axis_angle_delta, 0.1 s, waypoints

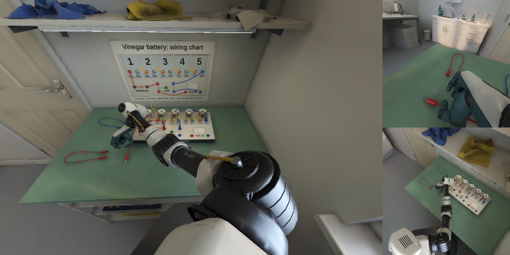R 588 -164 895, -34 34 -88, 70 71 0, 12, tips 18 28 106, 18 67 108, 6 43 74, -10 40 66, -22 39 59. Base. Head -52 45. Camera 52 -68 1483, 42 -56 -72, -79 -62 2

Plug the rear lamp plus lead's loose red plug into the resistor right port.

position: -1.0 0.5 -0.4; gripper: 1.2; thumb: 0.0 0.0 0.0; index: 0.0 0.0 0.0; middle: -0.1 0.1 0.0; ring: 0.0 0.0 0.0; little: 0.0 0.0 -0.1
base: 0.0 0.0 0.0
head: -0.1 0.0
